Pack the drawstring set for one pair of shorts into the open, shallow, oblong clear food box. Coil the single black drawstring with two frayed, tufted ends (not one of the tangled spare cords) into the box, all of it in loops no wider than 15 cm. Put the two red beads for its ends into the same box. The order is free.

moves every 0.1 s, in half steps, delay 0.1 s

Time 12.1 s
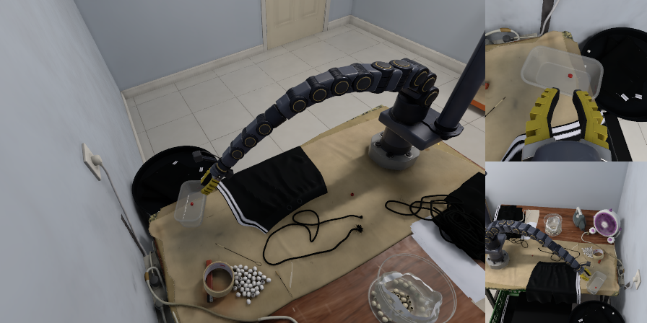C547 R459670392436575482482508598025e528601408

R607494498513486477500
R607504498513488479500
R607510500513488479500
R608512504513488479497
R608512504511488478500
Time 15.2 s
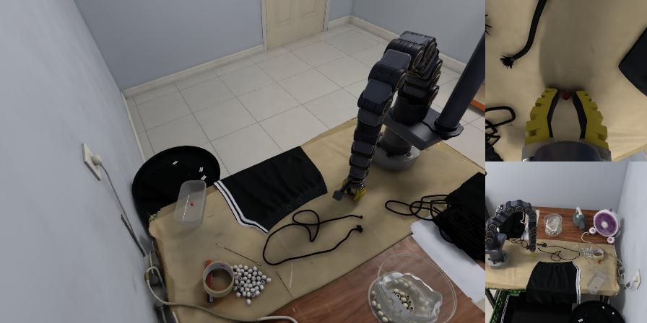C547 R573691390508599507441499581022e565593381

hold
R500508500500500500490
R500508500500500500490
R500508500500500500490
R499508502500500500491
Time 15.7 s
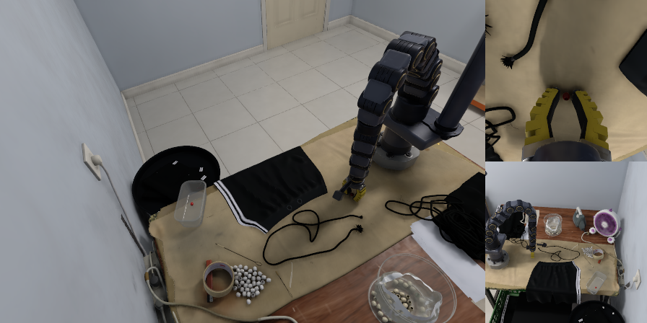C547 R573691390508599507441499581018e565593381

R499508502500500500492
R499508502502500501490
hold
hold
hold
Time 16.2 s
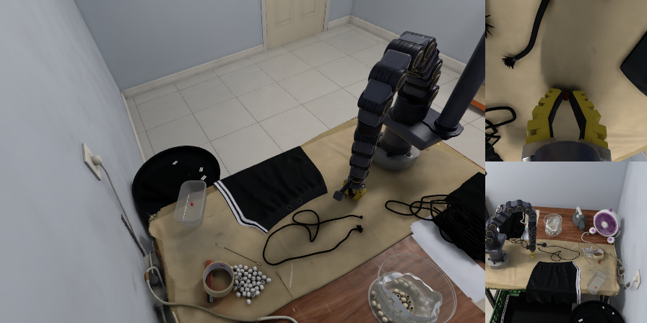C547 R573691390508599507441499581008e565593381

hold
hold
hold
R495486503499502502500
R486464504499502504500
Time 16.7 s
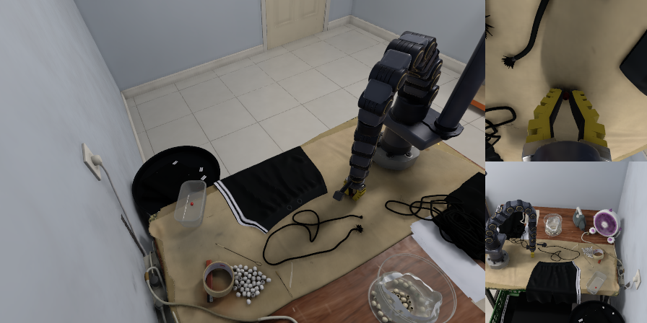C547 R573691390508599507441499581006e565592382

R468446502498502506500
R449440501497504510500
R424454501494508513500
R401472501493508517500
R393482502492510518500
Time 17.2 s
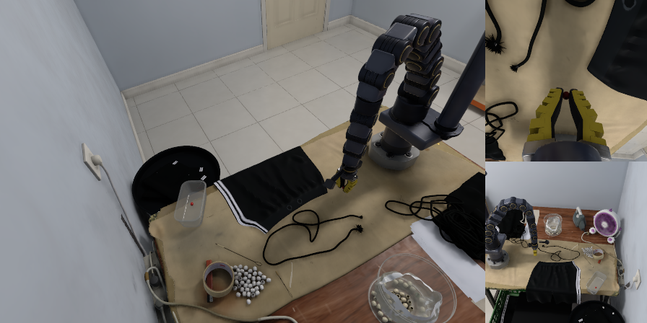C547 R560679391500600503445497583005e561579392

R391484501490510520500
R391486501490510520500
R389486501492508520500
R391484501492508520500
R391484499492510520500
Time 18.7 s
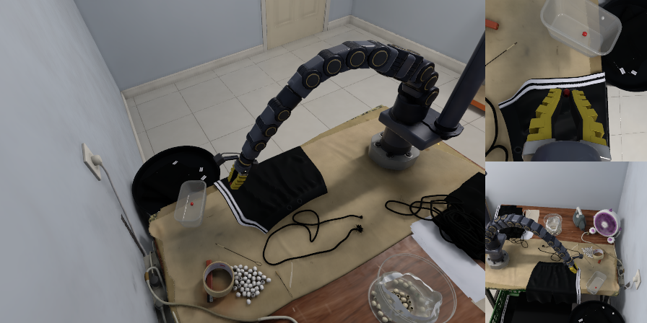C547 R471669392450585486470498595005e530595408

R398508499493508517500
R405508495493506517500e461578496
R426508496494504513500e470574503
R445508493495504509500e480568502
R470506495496502505500e489546501
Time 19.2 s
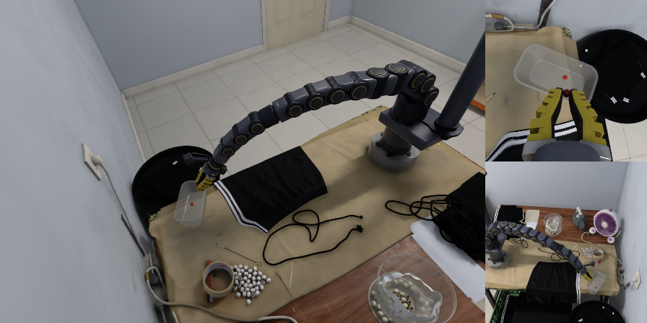C547 R446670393438577486477499597005e521615407

hold
hold
hold
hold
hold
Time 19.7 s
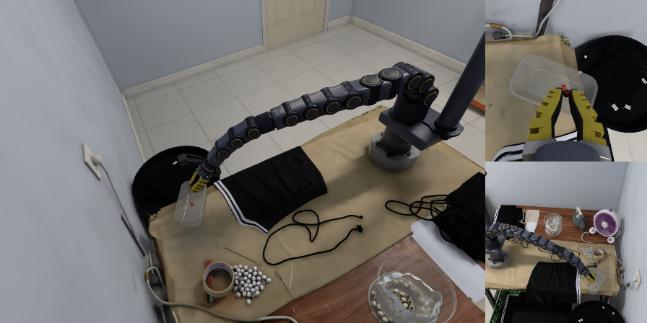C547 R444671393437576485477500597005e521617408

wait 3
R497510497494504505500
R495520496489508509500
R491528495486512512500
R489532495483514516500
R487534494483512514500
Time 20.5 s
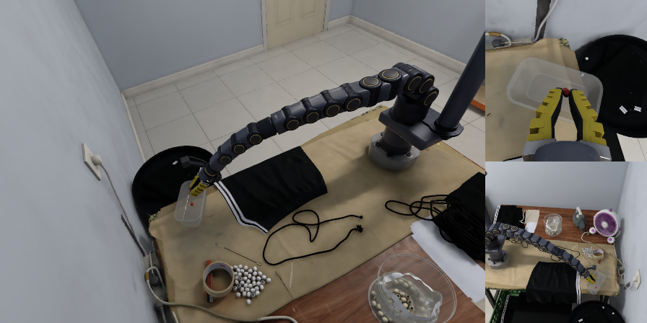C547 R442676392431570484484507598005e522621407

R487532496488508511500
R487528496494504506500
R490528497e502560507
R492514498
hold
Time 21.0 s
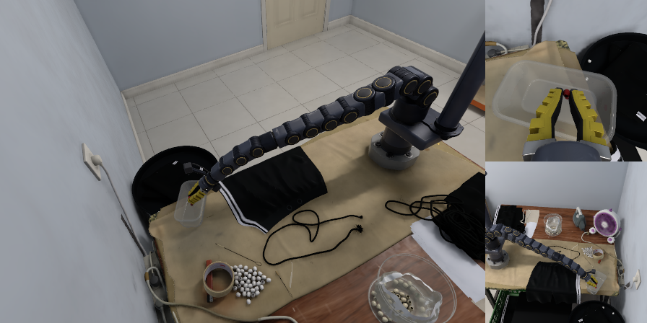C547 R439684391425564483488513598005e522637408

hold
hold
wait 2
R500500500500500500514
hold
hold
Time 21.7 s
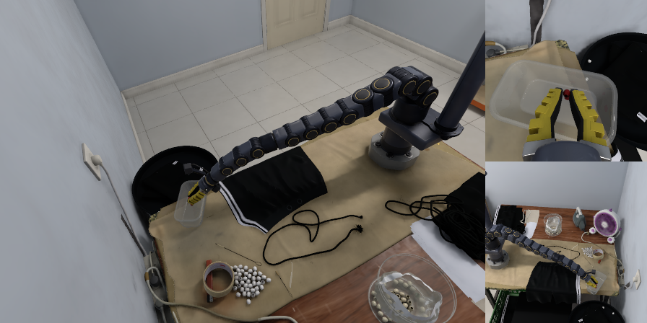C547 R439684391425564483488513598023e522637408

hold
R504492501
R510474503e498434493
R521458500501500498500e503410490
R537452497502500494500e510400488
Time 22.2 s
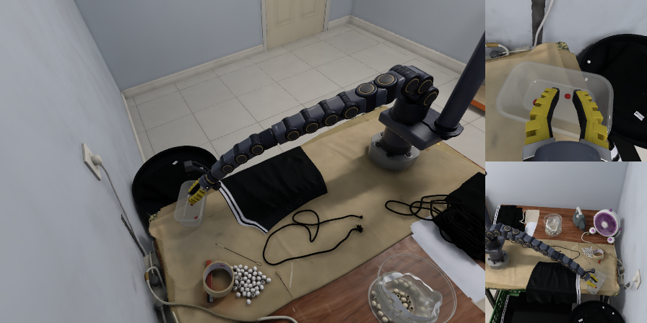C547 R441679391426565483488513598022e522626407

R554450488504498489500e520400483
R573458475506496481500e534406473
R587468464510494476503
R595484463511494470500
R599496466513494466500
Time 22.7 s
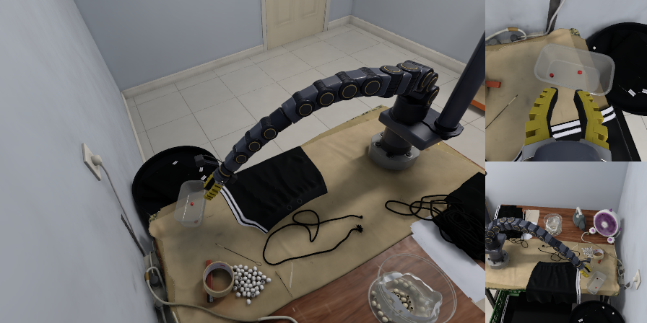C547 R462669384439577484486510598027e531603401

R597510470513494464500
R597518470513494464500
R595520471513494464497
R592520472513494466500
R594522473513494464500
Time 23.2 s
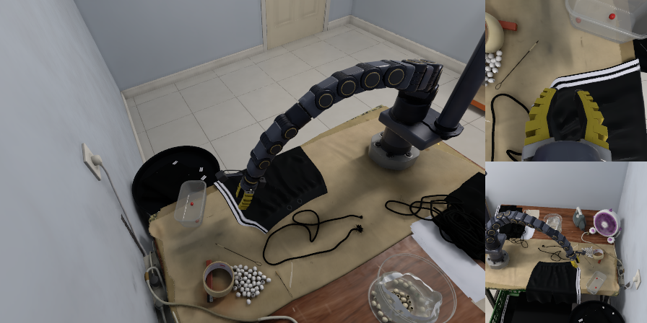C547 R488673375467594489481505598026e540596394

R596524474513494464500
R592528472512494468500
R586532474511494472500
R572538477509496478500
R560540481507498483500
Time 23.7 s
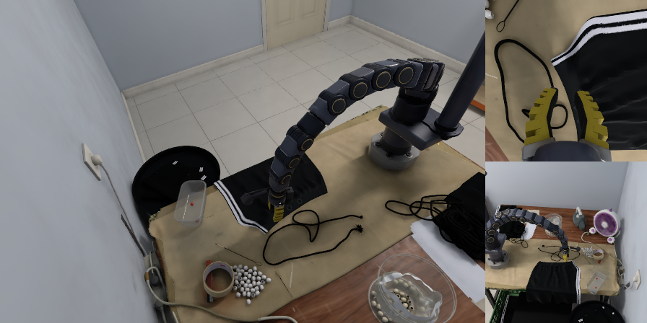C547 R511681368494600498477501597026e544596386

R546536487504498489500
R532526493502498492500
R516514497
hold
hold
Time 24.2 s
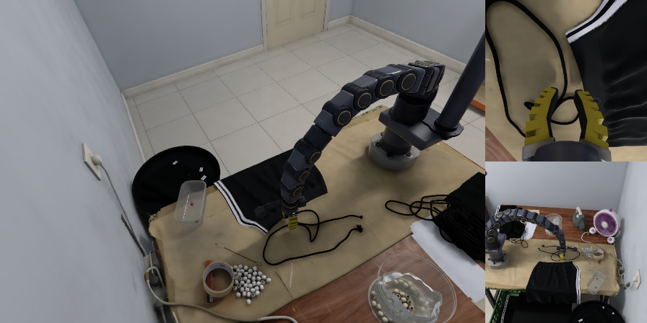C547 R518687366500600500476500597026e545600382

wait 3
R497498501
hold
R499500502
hold
hold
R499510497500498500488
R499520497501496498500
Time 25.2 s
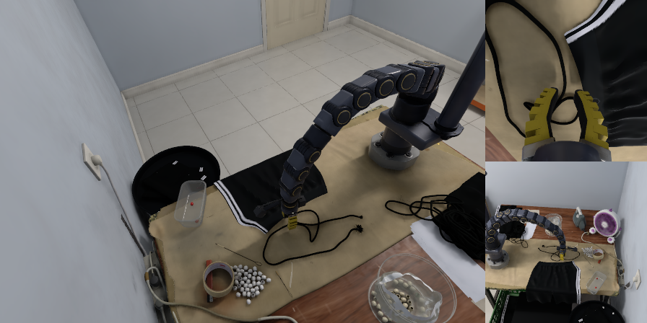C547 R518687366500600500476500597026e545600382

R501522498
R501518498
R501516498
R500516500
hold
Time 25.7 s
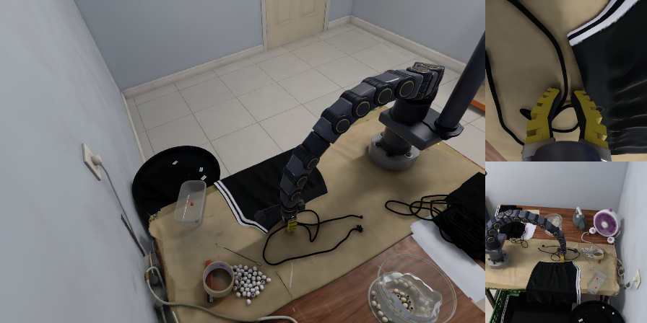C547 R518692366501600500474500597016e545604381

hold
R500510500
R500512500500500500492
R500512500500500500491
R500512500500500500492
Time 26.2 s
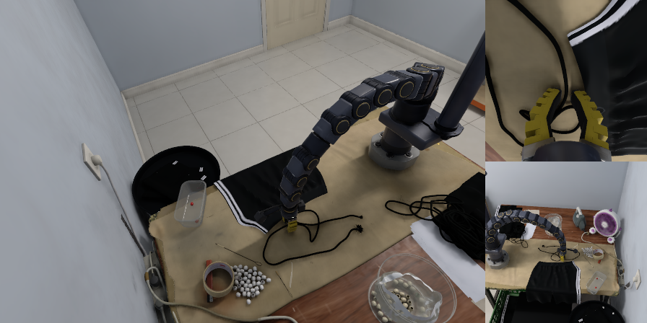C547 R518692366501600500474500597012e545604381

R499512502500500500495
R499512502500500500495
R499512502499500502494
hold
R499510502500500500500
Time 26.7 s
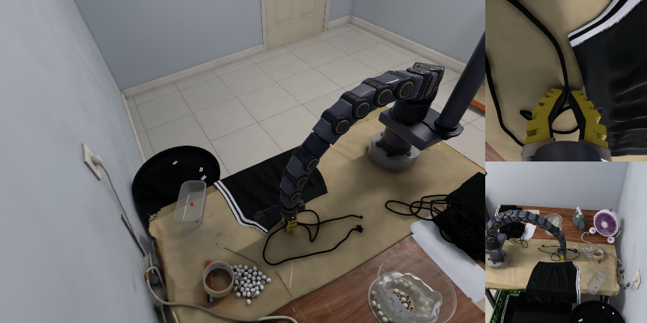C547 R518692365500600500474500597006e545604381

hold
R501510503500500500490
hold
R501512503
hold
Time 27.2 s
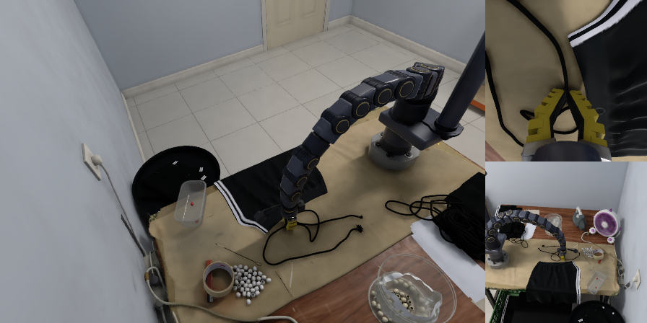C547 R518692365500600499474501597000e545604381

hold
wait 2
R501502503
R501492503502500501500
R499470502505496504500
R500444500507494511500
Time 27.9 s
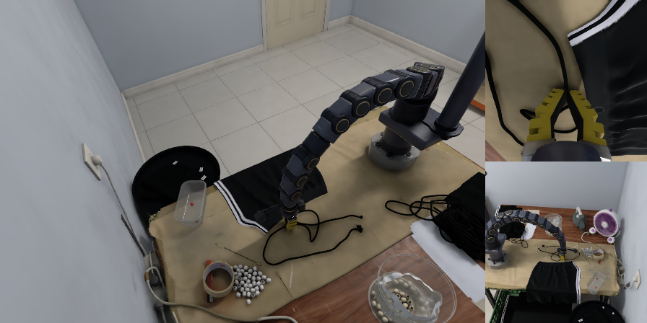C547 R518691366500600501474499596000e545602381

R498422499513490519500
R496408501519484525500
R491398501521482526500
R489396503521482526500
R484394503523484528500
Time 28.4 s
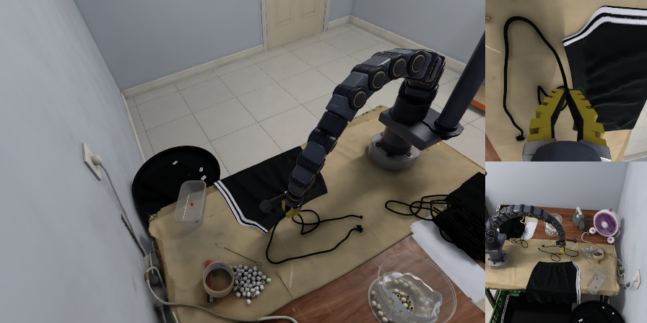C547 R517667366480597514463479591000e553581380

R482394505523484528500
R475394507523482528500
R470394508523482528500
R468394509523482528500
R466396508521482527500
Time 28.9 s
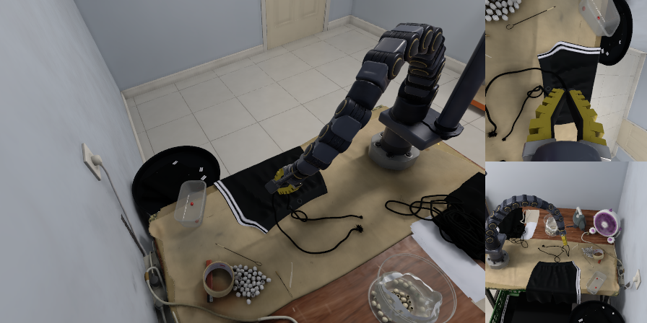C547 R510639368452584527459451577000e564565378

R462394509521482527500
R458394512523482528500
R458394512523482528500
R458394512523484528500
R459396510523484528500
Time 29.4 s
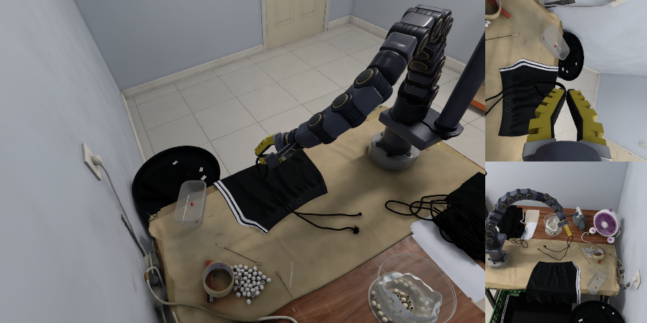C547 R500611371428562532462428558000e571556380

R459402510523482528500e508478515
R458414512523482528500
R459426510523482528500
R458438512523482528500
R459446510521482527500
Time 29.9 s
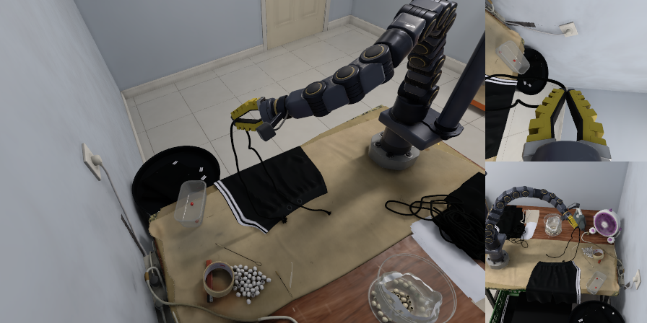C547 R488587374411535529476410535000e572553384

R458452512520482529500
R459452510522480530500
R460452513523482528500
R459452510521482527500
R458454512521482527500
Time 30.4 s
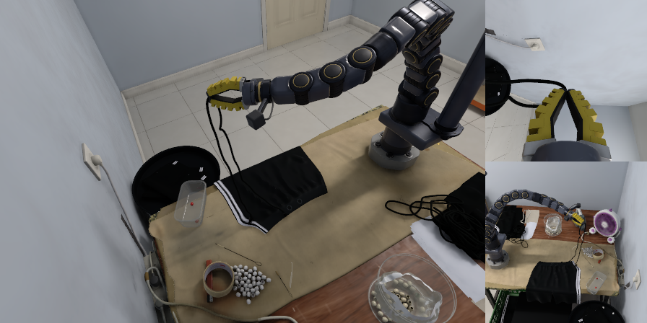C547 R477574378402506517497401513000e569557386

R459456510521482526500
R458456512517486520500
R459456510510490514500
R459456510504494508500
R458458512
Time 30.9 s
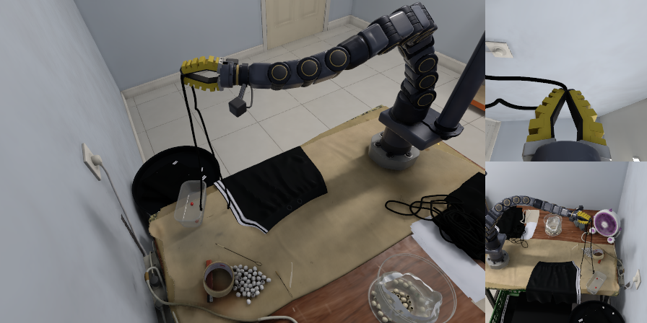C547 R466562381401487504513401499000e560560393

R458464512
R458474512
R461480511499500502500
R461492511
R465492510
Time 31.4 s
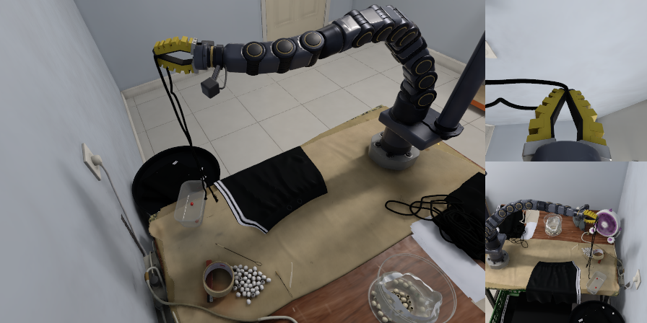C547 R455555384401486504514401500000e549560399

R467500511
R472500508
R475498507
R477502507
R482500505
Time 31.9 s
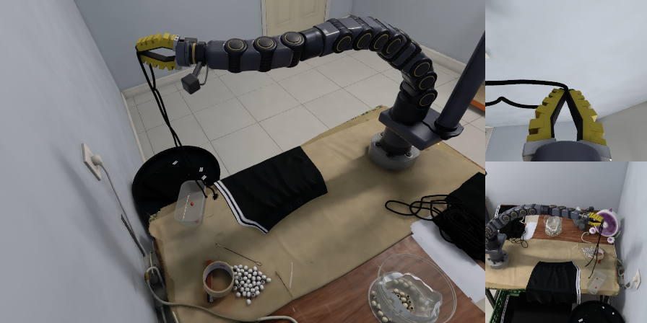C547 R447554386401486504514401500000e542564401

R488498505
R491500503
R491502503
hold
R498500499
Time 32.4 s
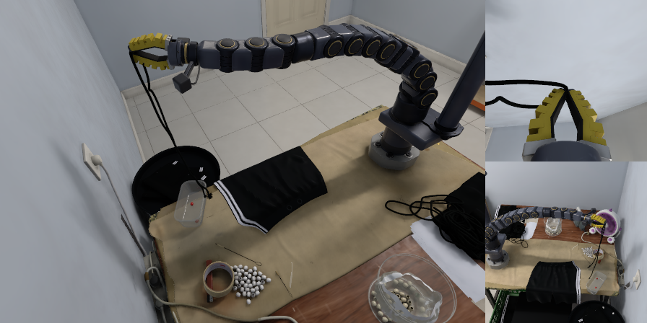C547 R444554387401486503514401500000e539566401

hold
hold
hold
hold
hold
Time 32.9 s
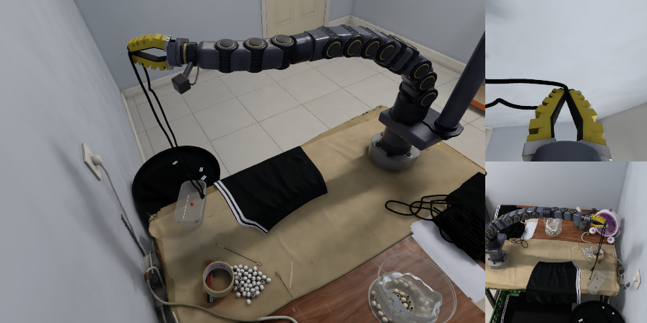C547 R443554387401486503514401500000e539566401

hold
hold
hold
hold
hold
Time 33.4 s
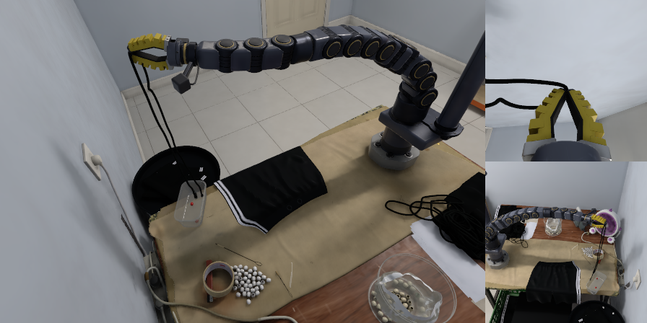C547 R443554387401486504514401500000e539566401

hold
hold
hold
hold
hold
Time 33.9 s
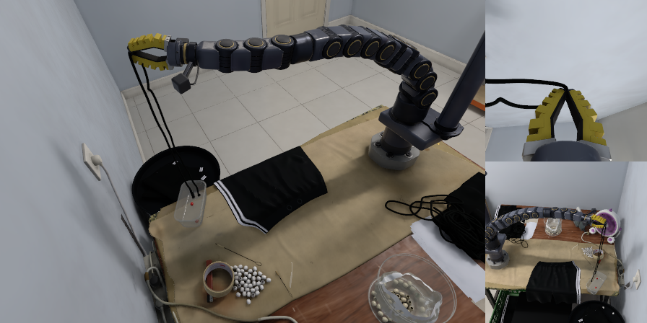C547 R443554387401486503514401500000e539566401

hold
hold
hold
hold
hold
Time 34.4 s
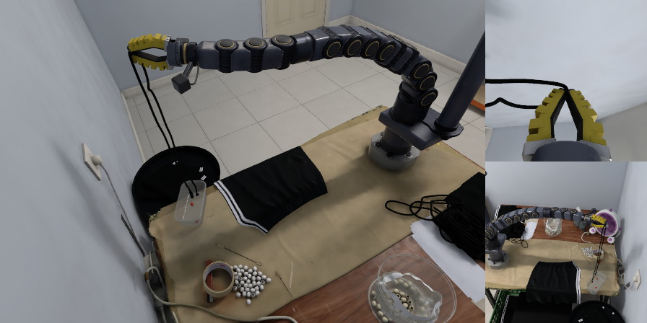C547 R443554387401486504514401500000e539566401

hold
hold
hold
hold
hold
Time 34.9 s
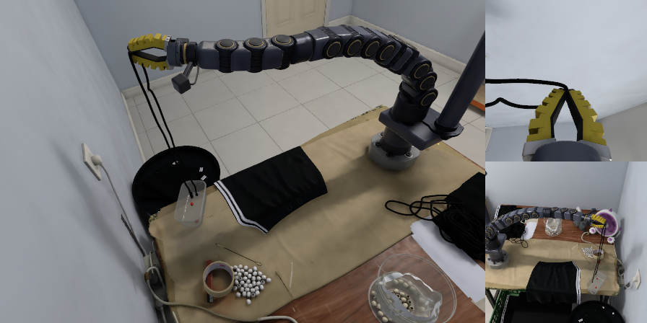C547 R443554387401486504514401500000e539566401

hold
hold
hold
R500498500e502496492
Re503496490
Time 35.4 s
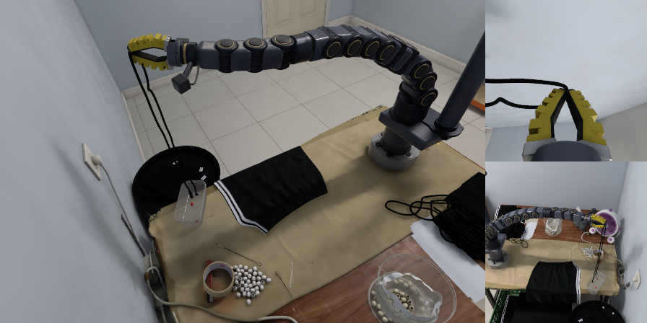C547 R443554387401486504514401500000e539566401

hold
hold
R496504501
R489510503
R482518505
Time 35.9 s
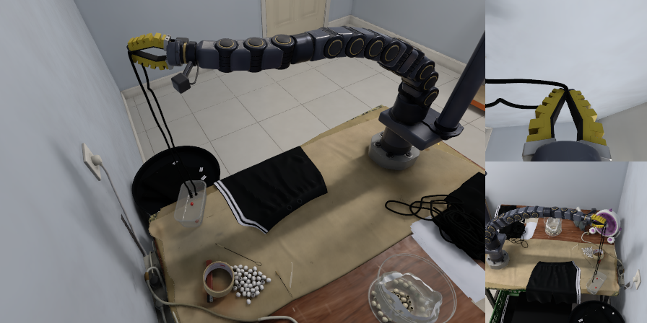C547 R443555387401486503514401500000e538567400

R478524504
R477532505e482540492
R482542505e487540489
R491544503e495536488
R497544501e502534486
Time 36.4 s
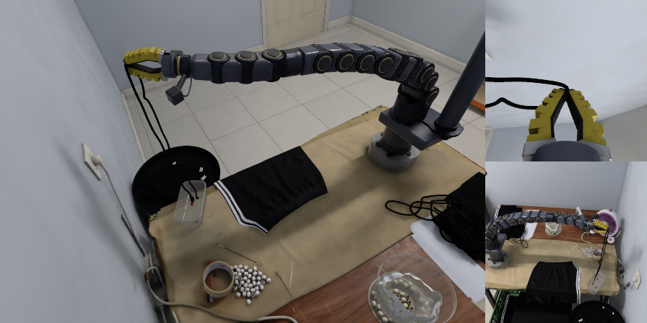C547 R438563389401486503514401500000e534576398

R501546498e505540483
R500548500e503548482
R500548500e503550482
R500544500e503548484
R500546500e502548486
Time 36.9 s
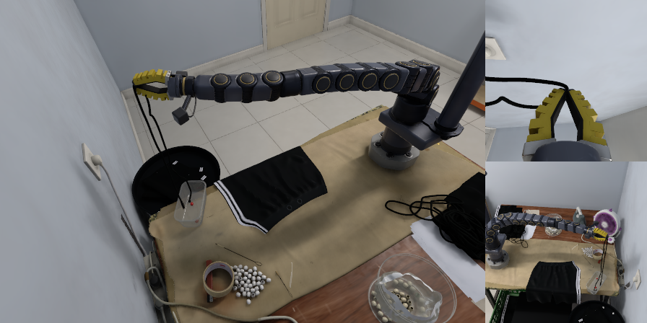C547 R438575388401486503514401500000e535588394

R501548498e502550488
R501544496e502546488
R499548491e500546487
R499548477e500544481
R501546465e500542475
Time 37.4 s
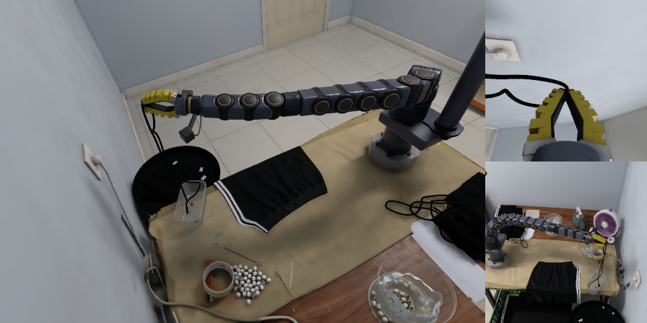C547 R438588387401486503514401500000e536600390

R501546463e500540475
R501546475e501540484
R503548505e504546499
R504548535e506550514
R504546554
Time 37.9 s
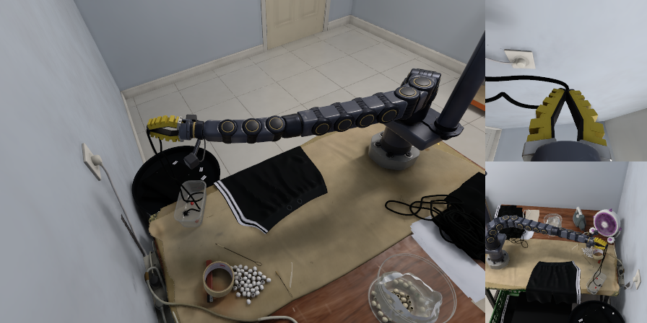C547 R438600383401486504514401500000e537612388

R505550558
R505544550
R505546531
R503550503
R502546482
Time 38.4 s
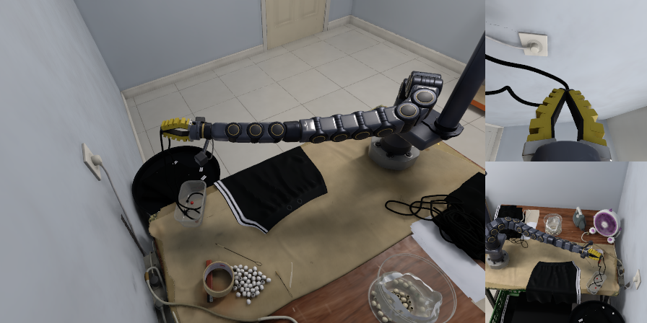C547 R440613395401486504514401500000e538625394

R500546454e500522473
R500546439e497512461
R499546430e495508456
R498548434e491506462
R499544449e492508472
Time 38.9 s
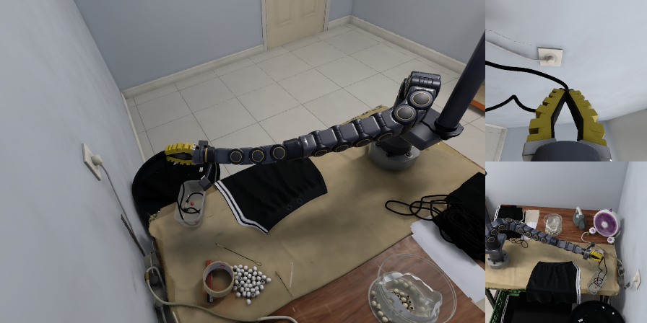C547 R440626381401486504514401500000e537630385

R501544471e494512486
R500544500e496518501
R500544525e498524514
R501548551e502530528
R501548563e504534535
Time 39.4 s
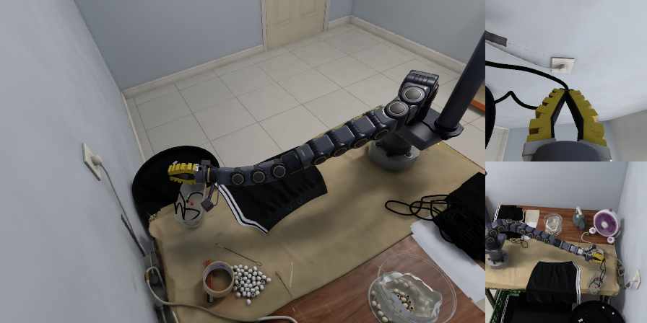C547 R440638379401485504515401500000e536635386

R501548565e501528538
R501548557e496518532
R500546534e490508520
R500542506499500497500e487502507
R500528494499500496500e492498500
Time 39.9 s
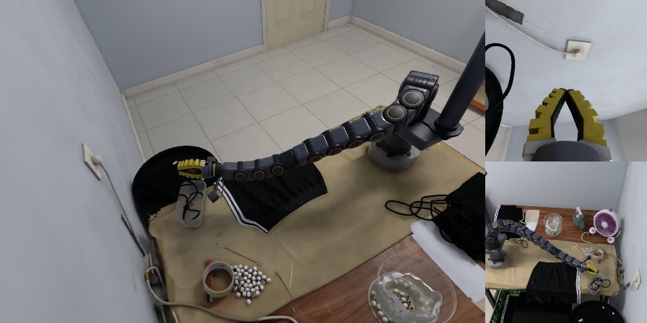C547 R440650392401486504514401500000e535640393

Re496498501
hold
R500500500
hold
hold
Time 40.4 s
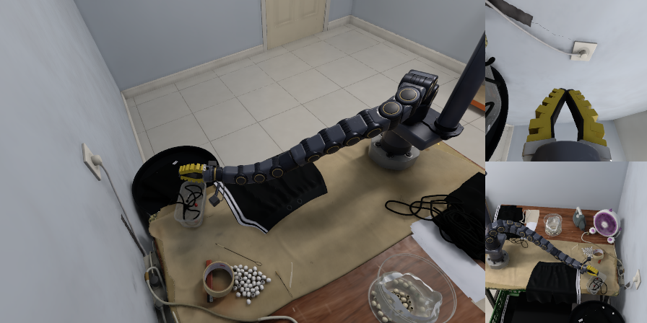C547 R440653392401487504513401500000e534639393

hold
hold
hold
hold
hold
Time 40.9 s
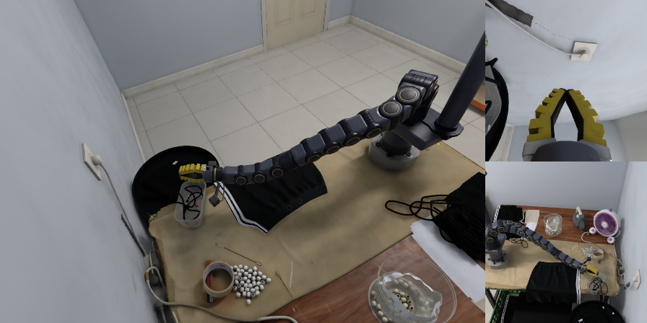C547 R440653392401487504513401500000e534639393

hold
hold
R501502503493502496500e494480498
R502504507483506493510e488460498
R503506509474508488507e489454496
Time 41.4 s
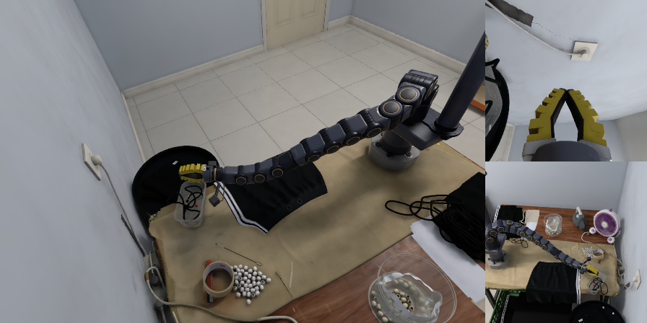C547 R440653392401490505511401504000e533635392

R503508509469510484500
R503506511467512484500
R505510512467512484500
R505510510467510484500
R505510512466510483503
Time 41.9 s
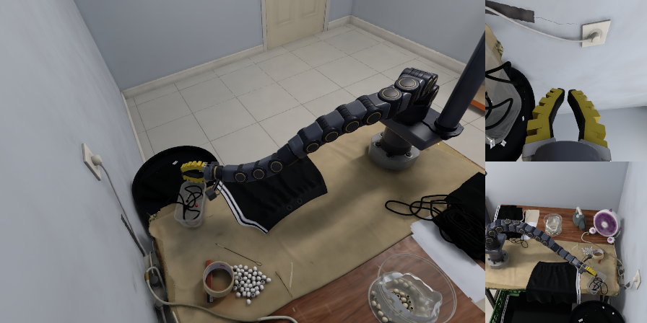C547 R442655395401506516499405531006e532626392

R503510511467512484500
R503508511467512484504
R505508512467512484500
R505508510465510485500
R505510510467510484500
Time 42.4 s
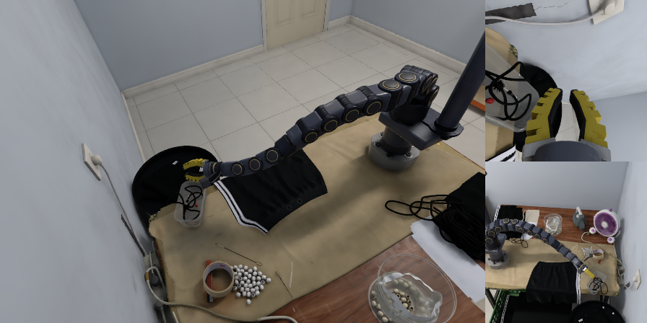C547 R443658397406526521491420559013e531618393

R504510514467512484500
R505510512466512483500
R505508510466510483504
R505508512467510484500
R505510512467510484500
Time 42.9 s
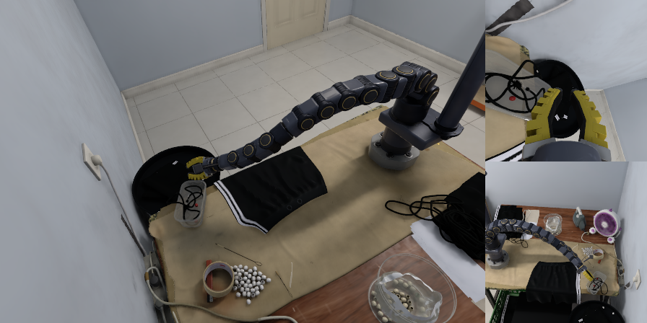C547 R444660400413546519489444582019e528610398

R505510512467512484500
R505508510467512484500
R505508510465510485500
R505510512465510485505
R505512512466512483500
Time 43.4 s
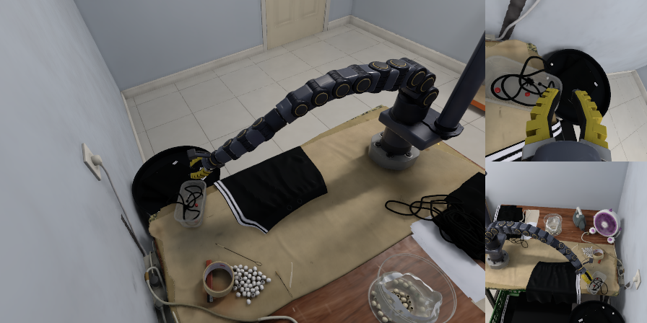C547 R446663403423562511492473596019e524605406

R505514512466512483506
R507516513466510483500
R507520511467510484500
R504528508471510485500
R501536504478506489500
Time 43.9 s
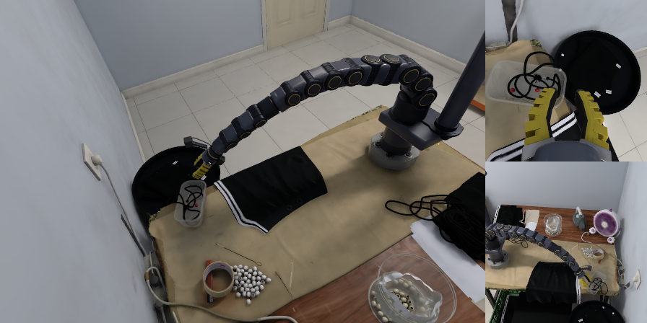C547 R447667406434575498501504600028e521606416

R495538503487504496500
R491540501
R485536500
R482530498
R482532497
